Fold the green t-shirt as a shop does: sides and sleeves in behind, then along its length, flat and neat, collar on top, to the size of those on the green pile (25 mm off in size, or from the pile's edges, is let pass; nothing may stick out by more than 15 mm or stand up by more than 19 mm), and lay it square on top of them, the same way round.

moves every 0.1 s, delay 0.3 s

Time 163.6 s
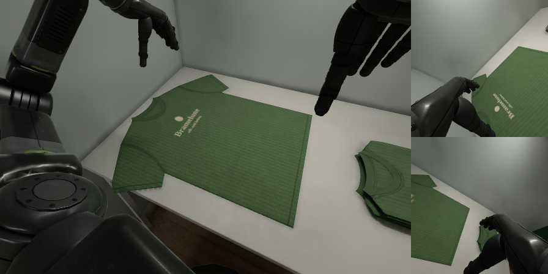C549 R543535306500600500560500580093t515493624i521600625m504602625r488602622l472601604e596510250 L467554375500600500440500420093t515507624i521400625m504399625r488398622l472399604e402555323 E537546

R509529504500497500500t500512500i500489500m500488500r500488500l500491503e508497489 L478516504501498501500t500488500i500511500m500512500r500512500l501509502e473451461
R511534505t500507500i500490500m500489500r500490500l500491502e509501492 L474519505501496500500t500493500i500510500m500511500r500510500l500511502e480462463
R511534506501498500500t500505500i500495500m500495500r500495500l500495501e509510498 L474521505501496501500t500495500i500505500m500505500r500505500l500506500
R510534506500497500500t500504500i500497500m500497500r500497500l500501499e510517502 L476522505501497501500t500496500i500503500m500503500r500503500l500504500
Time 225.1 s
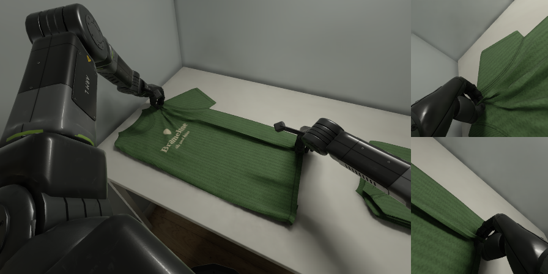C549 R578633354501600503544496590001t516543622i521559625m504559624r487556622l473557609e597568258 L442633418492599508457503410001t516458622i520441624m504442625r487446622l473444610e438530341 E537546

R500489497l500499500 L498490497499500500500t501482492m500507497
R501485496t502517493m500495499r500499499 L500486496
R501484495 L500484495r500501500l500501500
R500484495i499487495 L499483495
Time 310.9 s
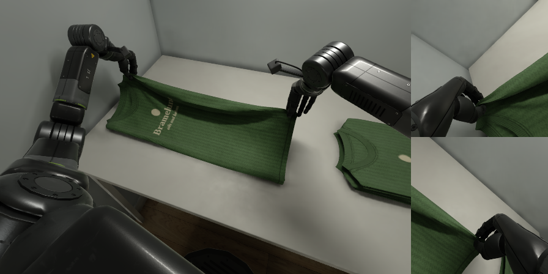C552 R564606359495599485533516593001t516542623i521558626m504558625r487552622l473554609e593550271 L424605413492599506466503406002t516462624i521445626m504446625r488451622l473450609e411586317 E531549

hold
hold
hold
hold
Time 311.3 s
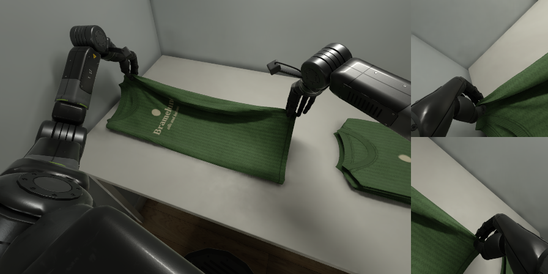C552 R564606359495599486534515593001t516542623i521558626m504558625r487552622l473554609e593550271 L425606414492599506466503406002t516462624i521445626m504446625r488451622l473450609e411586317 E531549

R500498498 L500498498
hold
hold
R501498499 L500498498
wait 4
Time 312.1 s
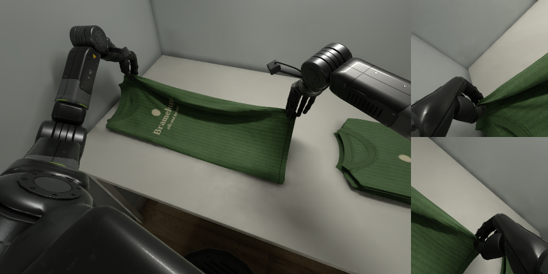C552 R564606359495599486534515593001t516542623i521558626m504558625r487552622l473554609e593550271 L425606413492599506466503406002t516462624i521445626m504446625r488451622l473450609e411587317 E531549

hold
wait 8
R501499500 L501498501499500500500
R502500503 L502499503
R503500506 L502500506
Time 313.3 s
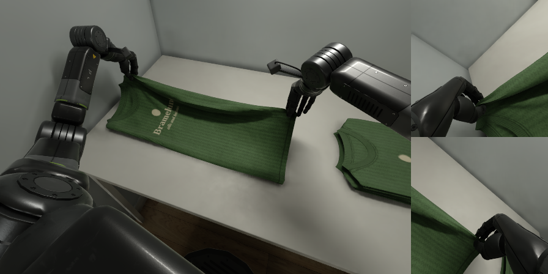C552 R564606359495599486534515593001t516542623i521558626m504558625r487552622l473554609e593550271 L424606413492599506466503406002t516462624i521445626m504446625r488451622l473450609e411587317 E531549

R504501508501499500500 L503501508500499501500
R505501511 L504501511499499501500
R507502513 L505501513
R507502512501500499500 L504501512
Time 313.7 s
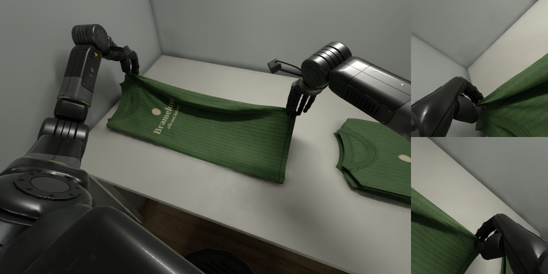C552 R565606362495599486533515593001t516542623i521558626m504558625r487552622l473554609e591551272 L425606416491600505466502406002t516462624i521445626m504446625r488451622l473450609e413585319 E531549

R505502510 L503501510499500501500
R504500507 L503500507
R503499505501500500500 L502499505
L501499502
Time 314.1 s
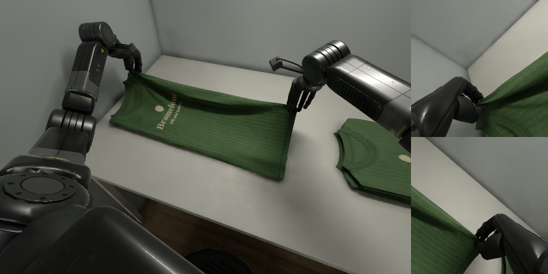C552 R567608367496599487533514593001t516542623i521558626m504558625r487552622l473554609e587552274 L427608421491600503466500406002t516462624i521445626m504446625r488451622l473450609e418582324 E531549

hold
hold
hold
hold
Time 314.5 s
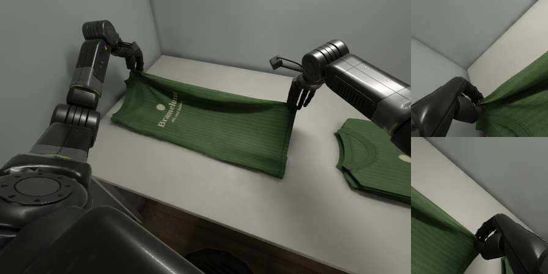C552 R568608369496599487533513594001t516542623i521558626m504558625r487552622l473554609e585553275 L427608423490599503466499406002t516462624i521445626m504446625r488451622l473450609e420581325 E531549

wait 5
R500499497 L500498497 B501500500
R499499495 L499498495 B503501500
R499499493 L498499493 B505501500
R498499492 L498499492 B507501500
R497499490 L497499489 B510502500
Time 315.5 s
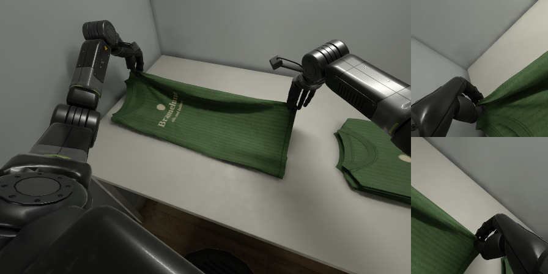C552 R568608368496599488533513594001t516542623i521558626m504558625r487552622l473554609e586553275 L427608423490599503466499406002t516462624i521445626m504446625r488451622l473450609e419582325 E531549

R497499487 L497497487 B512503500
R496499486 L496499486 B513503500
R495499485e511496493 L495499485 B513502500
R494498483 L494498483 B514502500
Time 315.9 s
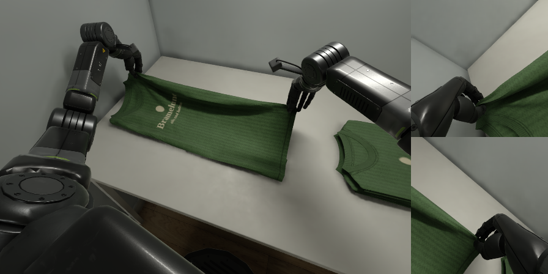C552 R567608366496599488533513594001t516542623i521558626m504558625r487552622l473554609e590553274 L426608419490599503466500406002t516462624i521445626m504446625r488451622l473450609e416584323 E531549

R495498482 L494497483 B515503500
R495499483 L495498483 B515503500
R495499485 L495499485 B515503500
R495499484 L495499484 B515503500
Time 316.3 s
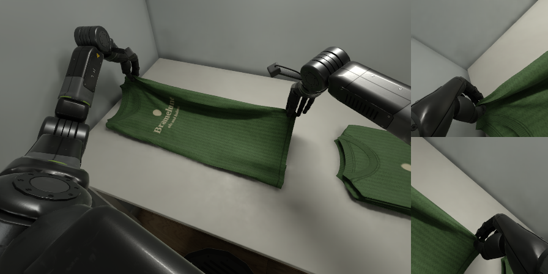C552 R565608360496599488533513594001t516542623i521558626m504558625r487552622l473554609e595552271 L424608414490599503466500406002t516462624i521445626m504446625r488451622l473450609e411586318 E531549

R496499485 L495498485 B513503500
R496499486 L496498486 B512502500
R496498488 L496497488 B510502500
R497498490 L497498490 B508502500
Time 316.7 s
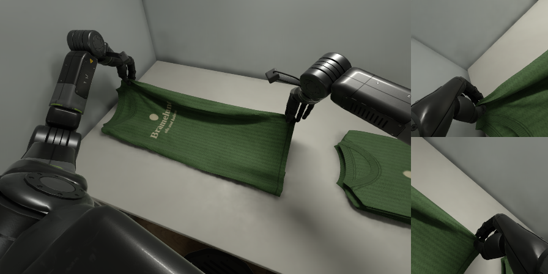C552 R563608354496599488533513594001t516542623i521558626m504558625r487552622l473554609e599551268 L422608408490599503466500406002t516462624i521445626m504446625r488451622l473450609e407588313 E531549

R499499493 L498499493 B506501500
R499499495 L499499495 B504501500
L500498497
hold
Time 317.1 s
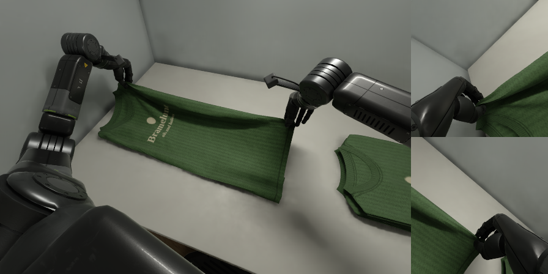C552 R561608350496599488533513594001t516542623i521558626m504558625r487552622l473554609e600551266 L420608404490599503466500406002t516462624i521445626m504446625r488451622l473450609e405589309 E531549

R500498498
hold
hold
hold
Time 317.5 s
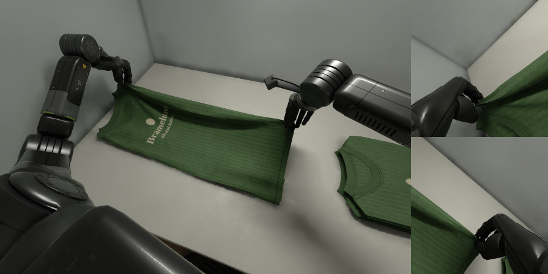C552 R561608349496599488533513594001t516542623i521558626m504558625r487552622l473554609e601552266 L420608403490599503466499406002t516462624i521445626m504446625r488451622l473450609e405589309 E531549

hold
hold
hold
hold
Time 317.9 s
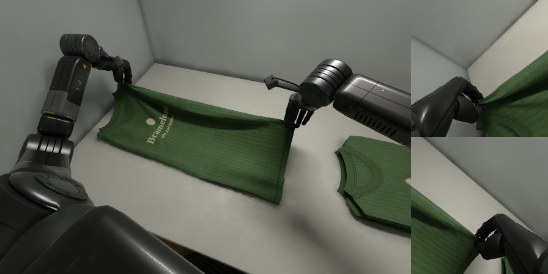C552 R561608349496599488533513594001t516542623i521558626m504558625r487552622l473554609e601552266 L420608403490599503466499406002t516462624i521445626m504446625r488451622l473450609e405589309 E531549

R501501500 L501500500
R502503502 L502503502
R503506503 L503505504499500500500
R504508505501500500500 L503507506
R504511507 L503509508499500501500
R504512508501501500500 L504511509
R504512508501501500500 L504512509499500501500
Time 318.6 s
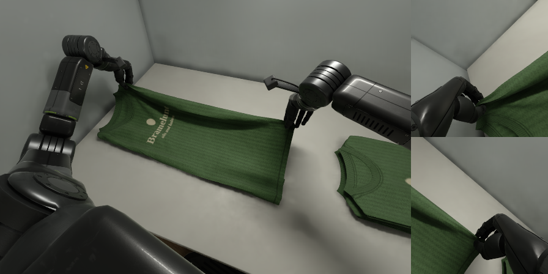C552 R562610350496599487533513594001t516542623i521558626m504558625r487552622l473554609e600553267 L421610405490600502466499406002t516462624i521445626m504446625r488451622l473450609e406589311 E531549

R504512508 L504512509
R505512507502500499500 L504512509
R504512507 L504512508499500500500
R503512506 L503511507
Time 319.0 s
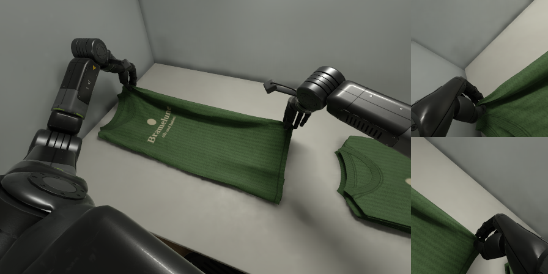C552 R563615354496599489534512593001t516542623i521558626m504558625r487552622l473554609e597556268 L422615409489599500466497406002t516462624i521445626m504446625r488451622l473450609e409589313 E531549

R503511506501500500500 L503510506
R503511506 L503511506500500501500
R503511505 L503510506
R502509505501500500500 L503508505
